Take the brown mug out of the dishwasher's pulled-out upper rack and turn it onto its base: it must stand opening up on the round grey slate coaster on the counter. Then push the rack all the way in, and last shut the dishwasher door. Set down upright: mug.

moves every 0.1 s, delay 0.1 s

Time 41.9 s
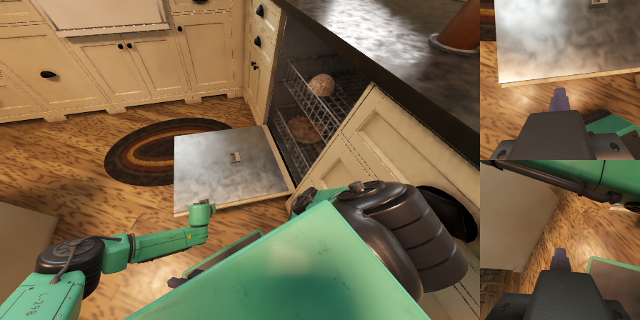C556 R448652241418557509553567553000e551607282 L466690310497592538598496517000e422590249

R501519500e500520501 L500519500e500520500
R500520500e500520500 L500519500e500520500
R500519499e500520500 L500518499e500520500
R500519499e500520500 L500519499e500520500
R500519500e500520500 L500519500e500520501
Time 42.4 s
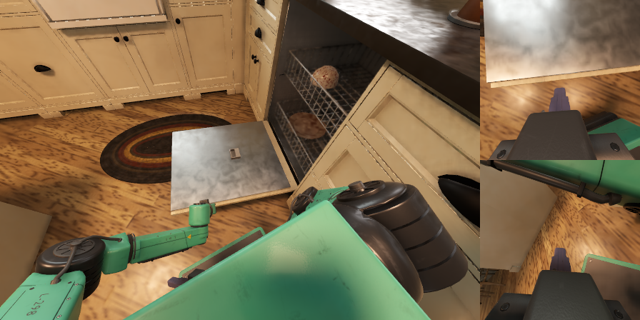C556 R448652242418557509553567553000e551608282 L466690310497592538598496517000e422591249

R500520500e500520500 L500520500e501521501
R500519499e500520500 L500519500e501520500
R500519499e500520500 L501519500e501520500
R501519500e500520501 L500519500e500520500
R501520500e500520501 L500519499e500520500
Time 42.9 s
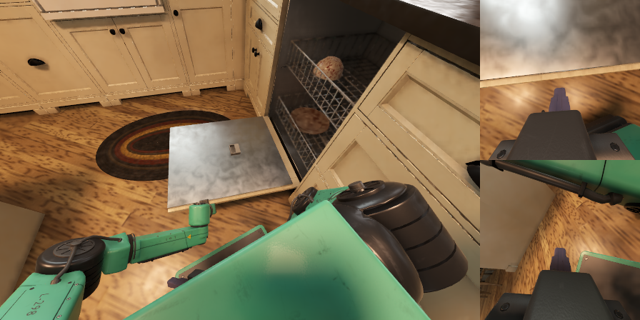C556 R448652241418557509553567553000e551607282 L466690310497592538598496517000e423590249

R500520500e500520500 L500519500e500520500
R500519499e500520500 L500520500e501520500
R500519499e500520500 L500519500e501520500
R500518500e500520500 L500518499e500519500
R500519500e500520500 L500519499e500520500
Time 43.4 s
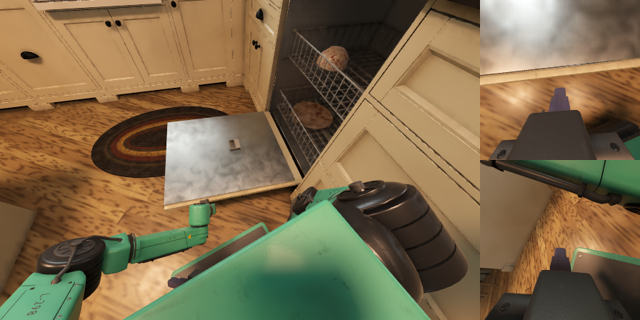C556 R448652241418557509553567553000e551607282 L466690310497592538598496517000e423590249

R500519500e500520500 L500519500e500520500
R500519500e500520500 L500518500e500520501
R500519500e500520500 L500518500e500519501
R500516500e500520501 L500516500e499519501
R500511499e500517501 L501511500e498516501
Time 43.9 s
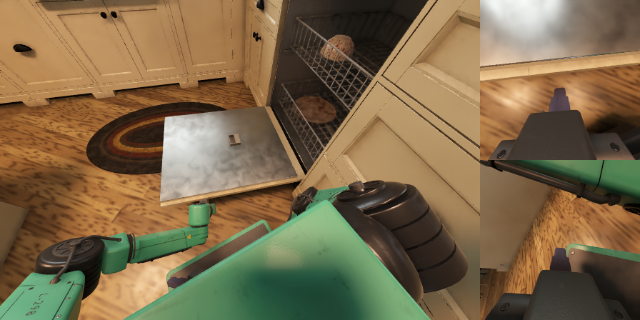C556 R448652242418557509553567553000e551607282 L466690310497592538598496517000e422590249

R501507499e500511501 L500507500e499509501
Le500503500
hold
hold
hold
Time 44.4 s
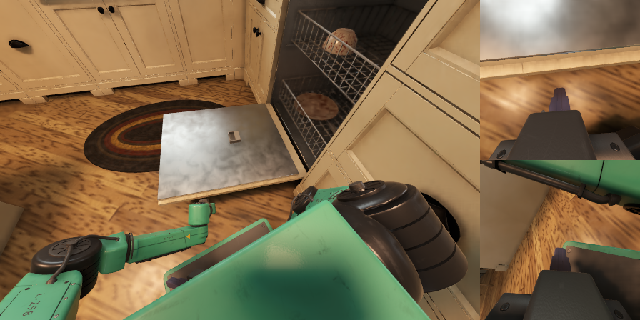C556 R448650241418557509553567553000e551607282 L466688310497592538598496517000e421589249

L497502505504501501500
R500500500 L494506511508502503500
L489511519515503505500
L486512526521504506500
L485509526522505506500
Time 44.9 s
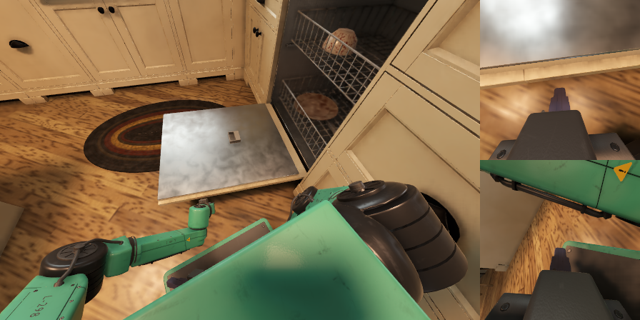C556 R448650241418557509553567553000e551607282 L463691315494586550599498514000e424593247

L486501522521504505500e513513491
L491484514517503501500
L496466507512503497500
L498453504509503494500
L500443505508503493500e464477492
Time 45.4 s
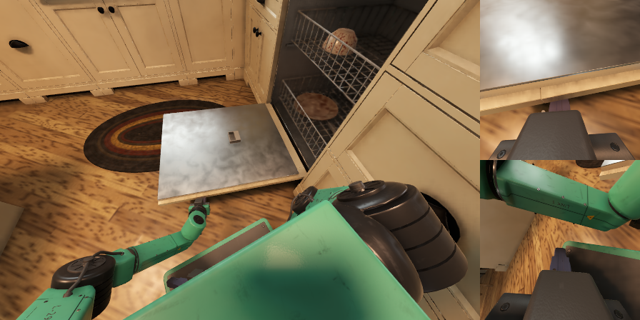C556 R448650241418557509553567553000e551607282 L457688325494566575600500508000e424597241

L501436507508503492500e466473493
R500499502501501501500 L505434508507503490500e470474491
R501496513502505503500 L509431509507503489500e474475490
R502491528503510506500 L513426510507504488500e477475491
R503485547505518510500 L517425510507506490500e481474494
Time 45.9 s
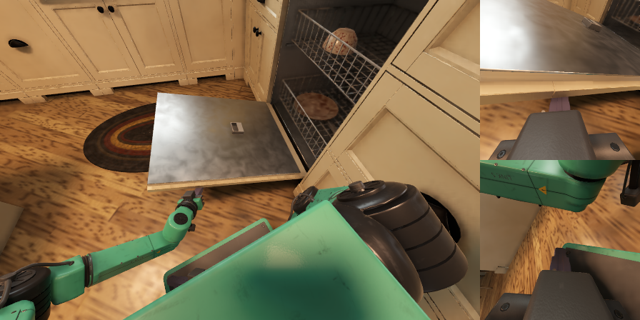C556 R448650242418556511553567553000e552607282 L461659324510557582599483500000e407585235

R504481562508524514500 L521425510508508492500e485474498
R506478569511527515500 L526427510509511495500e489475503
R507477572513529514500 L530429509509514497500e492475507
R509476572515530512500 L534431509508515497500e495476511
R511475570516529510500 L538433509508515497500e499477516
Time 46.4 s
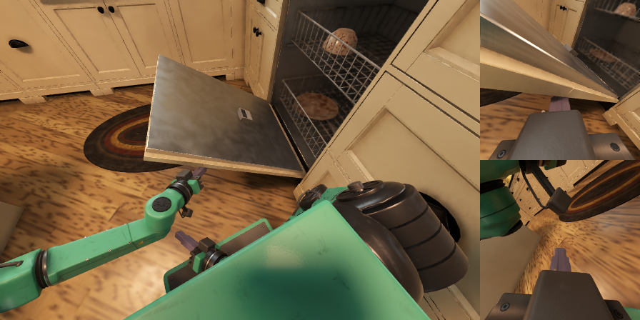C556 R451639277423530556557573539000e556606283 L474619328533541585593471478000e400572235

R517472567515528509500 L542434509509515497500e503479520
R524469562514527508500 L545437508509515498500e507478524
R530466556512524506500 L548440508509514500500e512476529
R535463552510522505500 L550444508509513501500e517473532
R538462551510522505500 L552448508510513503500e523470534
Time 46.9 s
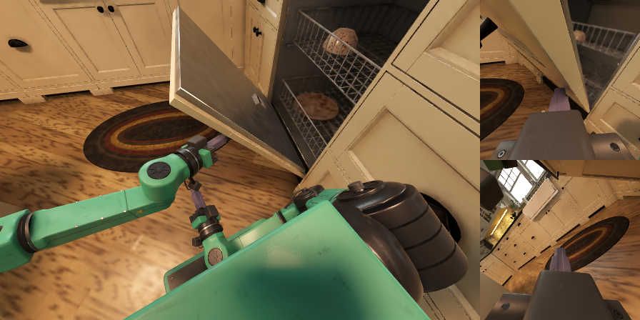C556 R462624312458501591562573529000e552606284 L496587334556528578582473450000e403559247

R539461550510521504500 L553451508510512504500
R538461549510521503500 L553456509509511504500
R538461548511521502500e503495507 L553460509509510504500
R538461547511521502500e502498502 L550466509508509503500
R538462547511521501500e499497505 L546472508507508503500
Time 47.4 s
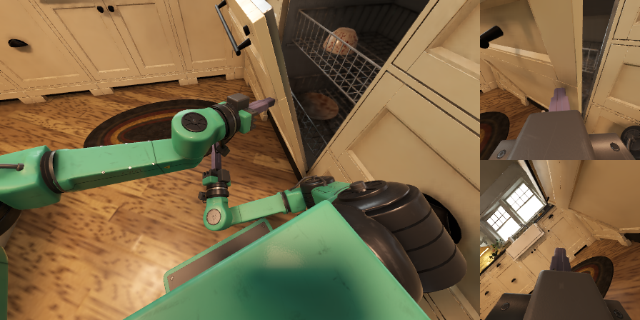C556 R481605337492483598566573518000e556602289 L522565339570522568572488431000e419543264

R538463547511521499500 L534480505506505502500
R538462546511520499500 L521487503504503501500
R537462546510520498500 L508495502
R536462545510520498500
R536461544510520497500
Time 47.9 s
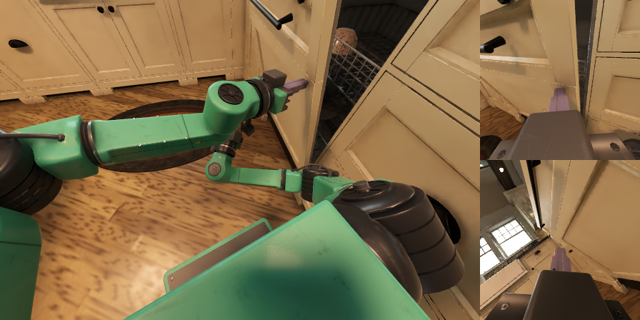C556 R504582366532461586571570505000e554598296 L541555342576519562564498423000e431539270

R536462544509519496500
R536464541507518495500e486479522 L498497500
R537467536506518496500e486478520 L495496499
R539473527504516498500 L490493498
R541479519500514499500 L485491497
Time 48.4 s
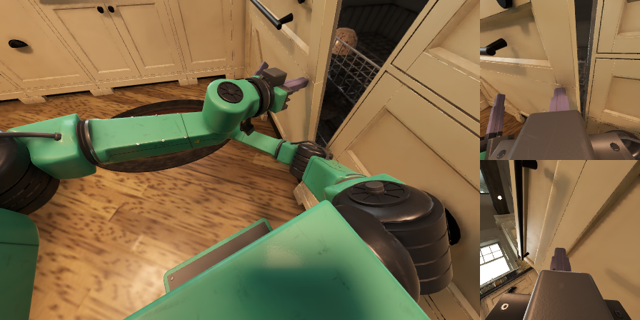C556 R525563389557445561575565489000e547588307 L540554342576519563564498423000e430539269

R545483513499514501500 L483489496
R500498499500500500510 L503501499
R501498500500500500505
R500500500500500500500
hold
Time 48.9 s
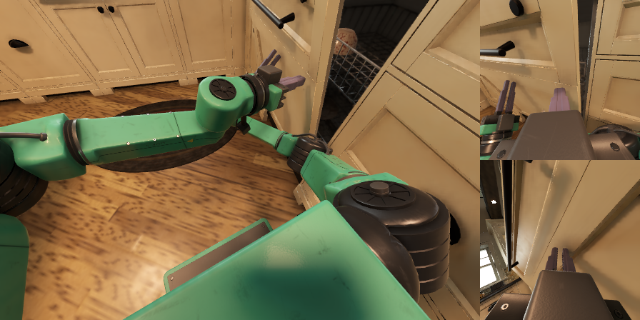C556 R532559392562445556574565483001e546586309 L538553341576518563564498423000e428538269

hold
R499497500
R499495501
R501493501500501500500
R503492501500502500500
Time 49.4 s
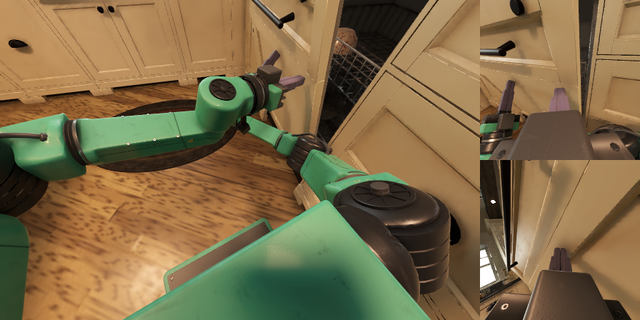C556 R532559393562444555574565483000e546585309 L538553341576518563564498423000e428538268

R508490502
R513488503501503499500
R520487504501505499500
R524487504501507499500
R529487504501509499500
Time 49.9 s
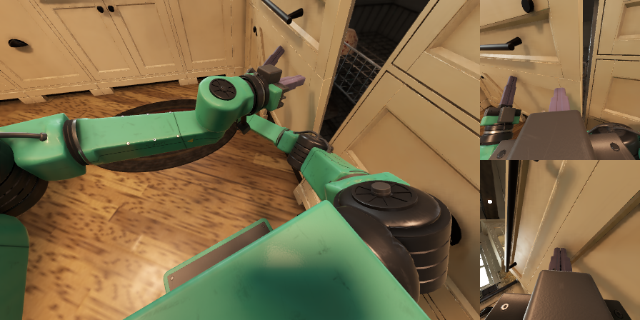C556 R535556394564444553573565479000e546584310 L538552341576518563564498423000e428538268

R532487504502510499500
R534488503502509500500
R533489503501508500500
R530490502501507500500
R527492502501505500500
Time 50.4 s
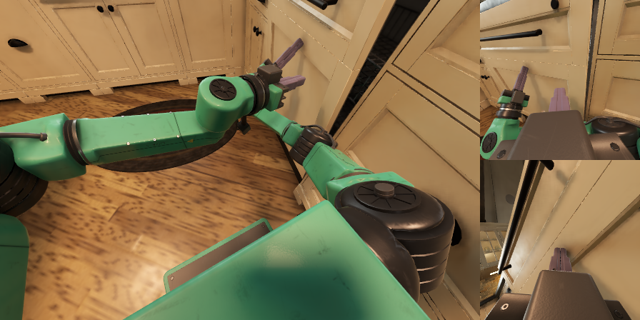C556 R552552397572443541569565468000e548580312 L538553341576518563564498423000e428538268

R523493502
R520494502
R514495501
R508498500500500499500
R503499500
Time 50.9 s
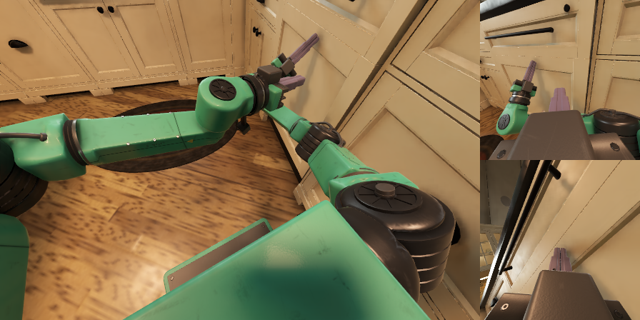C556 R562549399573443537568565466000e551579312 L538553341576518563564498423000e428538268

L500499499
hold
hold
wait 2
R500498498
R500498497
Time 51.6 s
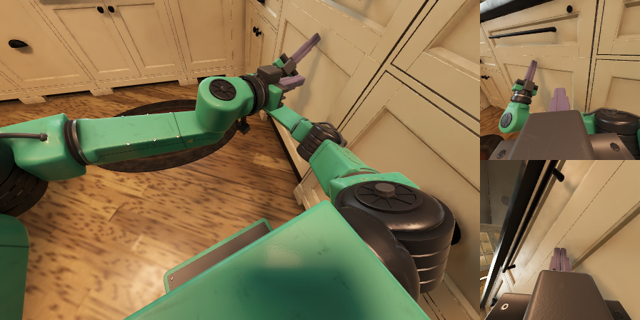C556 R563549399573443537568565466000e552579312 L538553341576518563564498423000e428538268

hold
hold
hold
R495499498 L499499499
R488499496500500500540 L499499499500500500540
R479499493500500500540 L499498499500500500540
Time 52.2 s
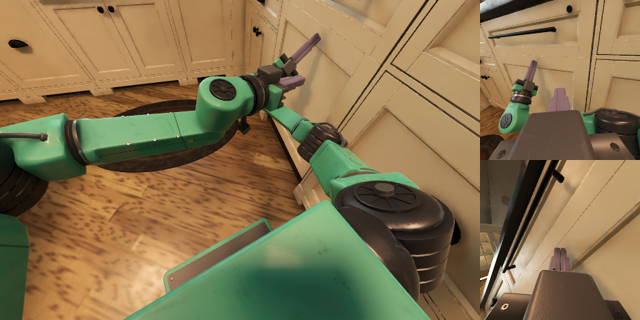C556 R562549398573443537568565466000e552579312 L538553341576518563564498423000e428538268

R472499491500500500540 L500498499500500500540
R468500490500500500540 L500499499500500500540
R469500491501500500540 L500500499501500500540
R477500493
R486499495500500500500 L500499499500500500500
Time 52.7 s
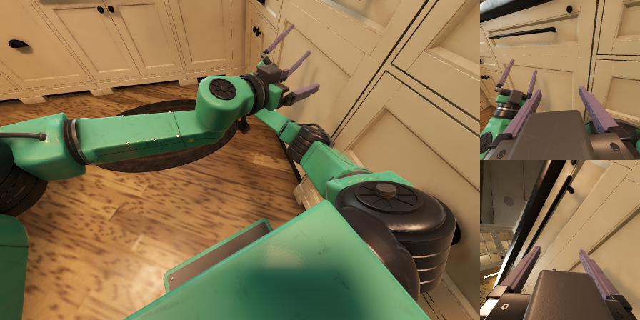C556 R548550395573443537568565466080e544580312 L538553341576518563564498423080e428538268

R494499496 L500498499
R498499498
hold
hold
hold
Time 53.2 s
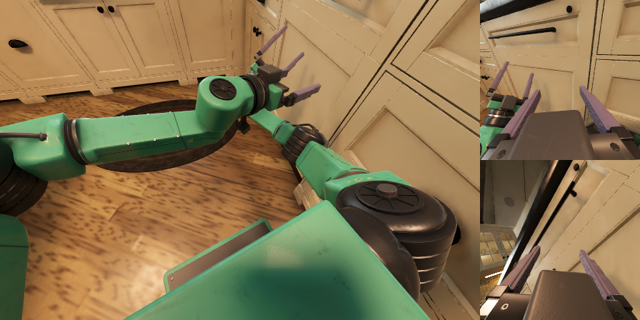C556 R544550394573443537568565466080e542580312 L538552341576518563564498423080e428538268

hold
hold
L499499498
hold
hold
hold
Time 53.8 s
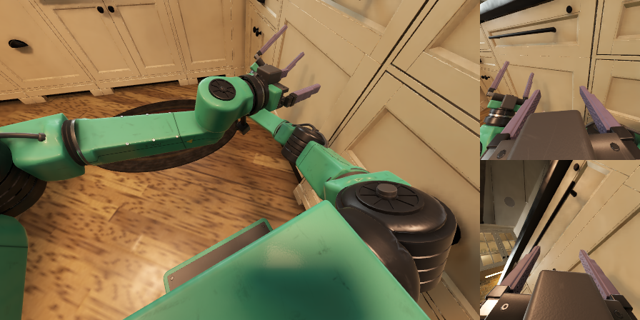C556 R544550394573443537568565466080e542580312 L538552341576518563564498423080e428538268

hold
hold
hold
hold
hold
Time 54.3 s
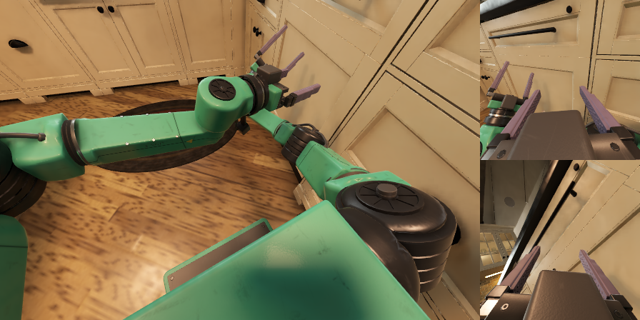C556 R544550394573443537568565466080e542580312 L538552341576518563564498423080e428538268

hold
hold
hold
hold
hold
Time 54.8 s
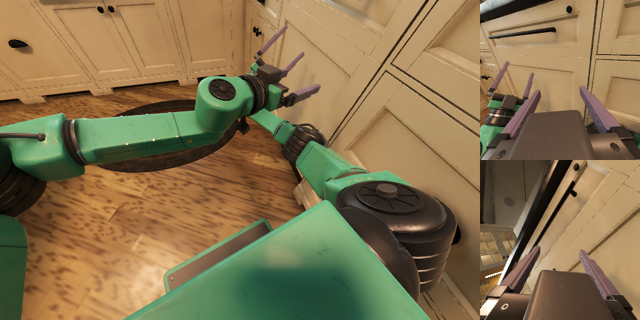C556 R544550394573443537568565466080e542580312 L538552341576518563564498423080e428538268

done
